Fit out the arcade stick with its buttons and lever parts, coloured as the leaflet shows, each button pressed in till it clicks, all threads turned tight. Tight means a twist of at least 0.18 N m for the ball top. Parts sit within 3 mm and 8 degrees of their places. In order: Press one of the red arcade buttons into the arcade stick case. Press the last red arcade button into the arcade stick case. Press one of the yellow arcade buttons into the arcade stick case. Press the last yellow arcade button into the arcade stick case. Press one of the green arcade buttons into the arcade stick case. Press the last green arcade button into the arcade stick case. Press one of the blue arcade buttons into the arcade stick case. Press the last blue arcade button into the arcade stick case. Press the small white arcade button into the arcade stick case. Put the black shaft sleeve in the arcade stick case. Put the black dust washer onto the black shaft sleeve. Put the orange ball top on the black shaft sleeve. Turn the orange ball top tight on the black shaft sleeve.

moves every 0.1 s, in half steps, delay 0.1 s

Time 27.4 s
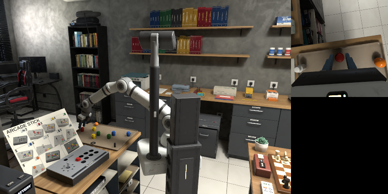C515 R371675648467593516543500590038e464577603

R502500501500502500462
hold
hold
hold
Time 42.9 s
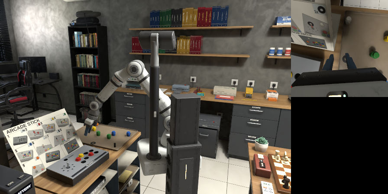C515 R398663594467594507520500598037e486545577

R488504616502522501500
R489506619502520501500
R489504619500520500500
R490506617500520500500
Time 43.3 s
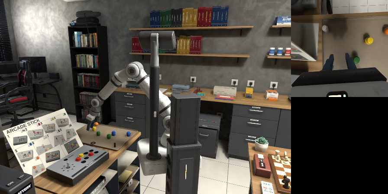C515 R397664617468594512534499594037e483549586

R491508615502518501500
R490514611502518501500
R491518602502516501500
R494526574500512500500
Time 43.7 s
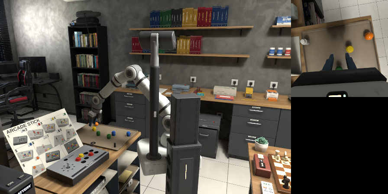C515 R395665640470594516546500589037e480555597

R496528543
R499520516
hold
hold
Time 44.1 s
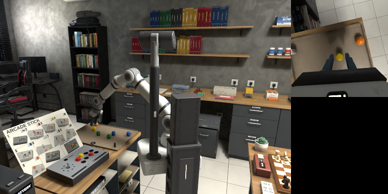C515 R394670651471594517550500586037e477561603

hold
hold
R500512500501500503500
R501522498
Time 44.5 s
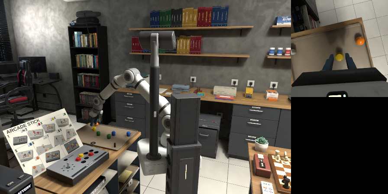C515 R394671651471594517550500586037e477561603

R501528498
R500520500
R500510500
hold
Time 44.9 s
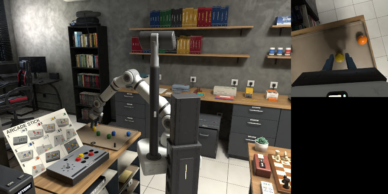C515 R394675651470594518550500586037e476563604

hold
R500500500500502500463
hold
hold
hold
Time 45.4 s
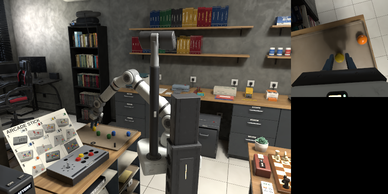C515 R394675651470594518551500586032e475563604

hold
hold
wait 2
R501482498
R503460491500498500500
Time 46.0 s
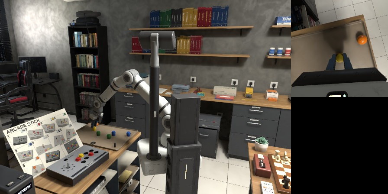C515 R394675651470594518551500586023e475563604

R511442461500494500500
R521440431500490500500
R528454404500488500500
R532470393501486498500
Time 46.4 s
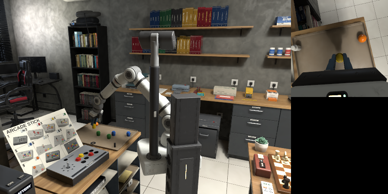C515 R396668646469594518549500587023e480556599

R533484384501484498500
R533490383498482499500
R533492383498480499500
R533492383498480499500
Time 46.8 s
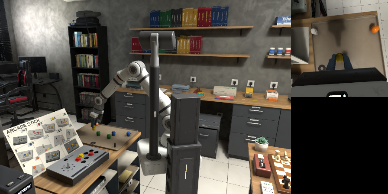C515 R402662622468594515538499592023e487546587

R533492383500478500500
R535492383500478500500
R535494383498478499500
R533494383498478499500
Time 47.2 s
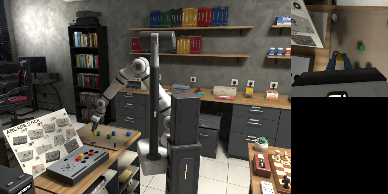C515 R409660599466593510524499597023e493540577

R533492383498476499500
R533492383500474500500
R535492383500472500500
R535494383498472499500
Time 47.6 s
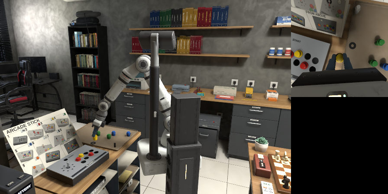C515 R415659575465594504508499600023e499536568

R535496385498472499500
R532502393498474499500
R524510417500480500500
R514516446498488499500
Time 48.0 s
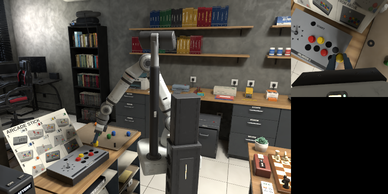C515 R421658555465594498492499600023e504534561

R506514475498494499500
hold
hold
hold
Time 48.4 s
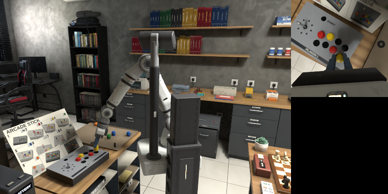C515 R423661545465594495484500599023e503535559

hold
hold
R500508500501500498500
R498518499501500496500
R498524499
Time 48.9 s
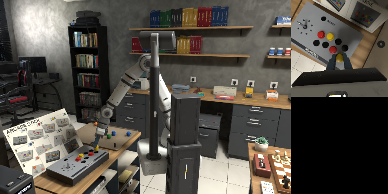C515 R423661546465594495484500599023e503535559

R500524500
R502526501
R500530500
R498532499
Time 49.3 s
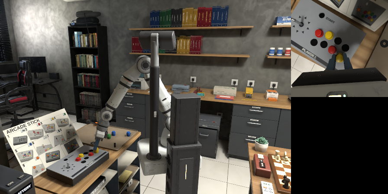C515 R423666546467594495484499599023e499537558

R498528499500498500500
R498518499
hold
R498506499
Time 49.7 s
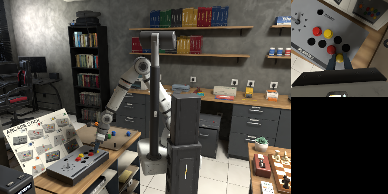C515 R423670545466594495483499599023e495539557

R500496500
R502492501
hold
hold
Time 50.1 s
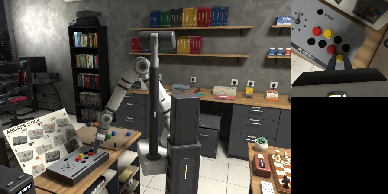C515 R423670545467594495483499599023e496538557

R502492501500500500510
R502492501500500500506
hold
hold
R500496500
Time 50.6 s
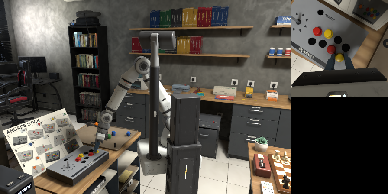C515 R423669546467594495483499599029e496538557

R499482502
R501466511500504500509
R504462546500512500500
R506470582500520500500
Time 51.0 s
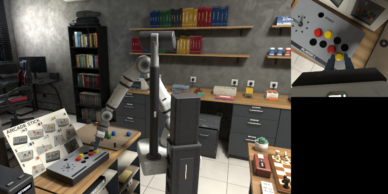C515 R423664547466594495485499599029e499537558

R508486608501524498500
R510496615501528498500
R511506618501530498500
R510508620500530500500
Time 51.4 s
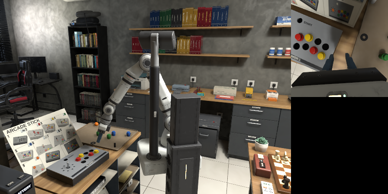C515 R425662568467594501502500600038e503534565

R510510621502528501500
R510510621503528499500
R510510620501530498500
R511512618501530498500
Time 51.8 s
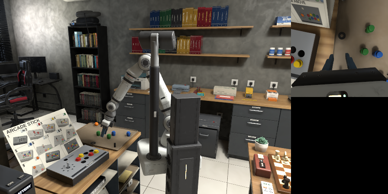C515 R428663591468595507521500598038e503535573

R510518613502528501500
R509524604502524501500
R506530576500516500500
R504530546501510498500
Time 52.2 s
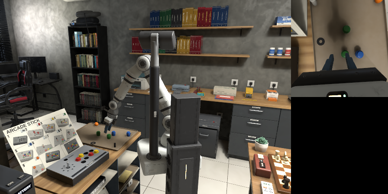C515 R430667612470595513539500592038e500537582

R502520520
R500508506
hold
hold
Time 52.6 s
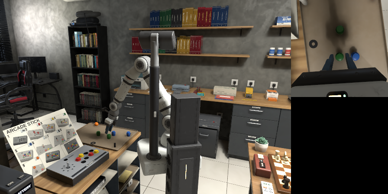C515 R431671616471595514541499591038e497540586

R498512499
R498522499499498502500
R500526500
R500520500500498500500
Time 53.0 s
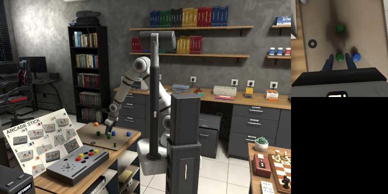C515 R430674616470595513541500591038e495541586

R501512498
hold
hold
R500498500500500500462
hold
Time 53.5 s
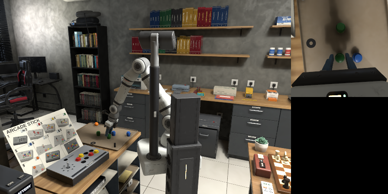C515 R430676616471595513540499592038e494542587

R500500500
hold
hold
hold
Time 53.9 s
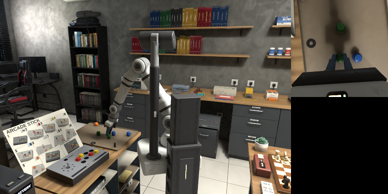C515 R430676616471595513540499592023e494542587

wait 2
R500482500
R499462496500498500500
R495436477502494501500
R493426453500488500500
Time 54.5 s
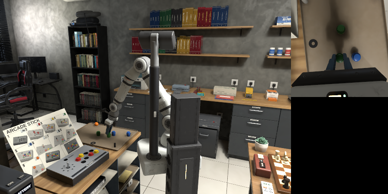C515 R430671615471595513539499592022e496540586

R487434426500482500500
R483454406498478499500
R480476392500476500500
R478488385500474500500
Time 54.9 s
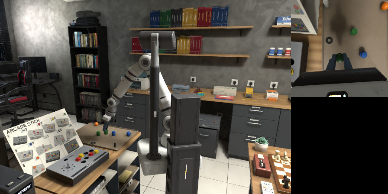C515 R427659600469595510528499596022e504535578

R480496384498472499500
R480498385498472499500
R480498385498472499500
R478498385498474499500
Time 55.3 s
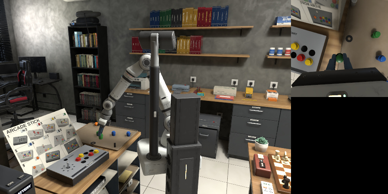C515 R423658578468595504509499600022e504534570

R480498385498474499500
R480498385497474501500
R480498384499474502500
R480498384500476500500
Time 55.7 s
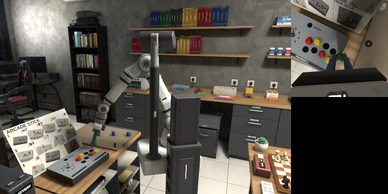C515 R418658555468595498491499600022e502535563

R480498385498476499500
R481500388498476499500
R482504391498478499500
R482508397498482499500
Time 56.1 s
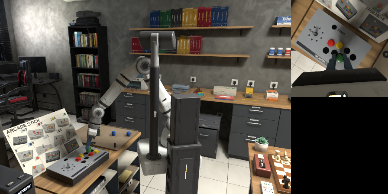C515 R414658533469595493475499597022e498538555

R486514423498486499500
R493518453500490500500
R496512480
hold
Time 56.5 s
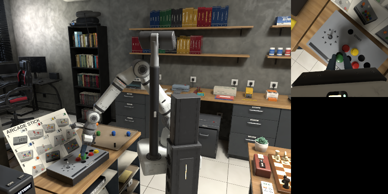C515 R411660519470595490467499594022e493541548

hold
hold
hold
R499508502
R499518502497500501500
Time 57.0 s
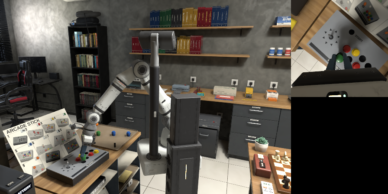C515 R411661519470595490467499594022e493542547

R499524502
R500526500
R500528500
R500530500
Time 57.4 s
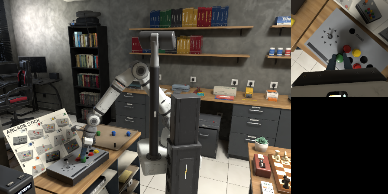C515 R411665519470595489467500594022e490543547

R498530499
R498526499
R498518499
R498516499
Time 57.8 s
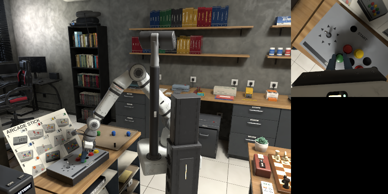C515 R411670519469595489467500594022e487545546

R500506500
R502496501
R502492501
hold
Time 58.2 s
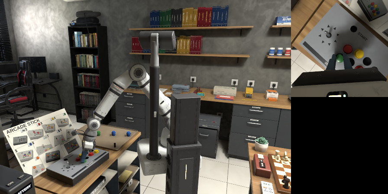C515 R411670519469595489467500594022e488545546

hold
R502492501500500500510
R502492501500500500507
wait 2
R500496500
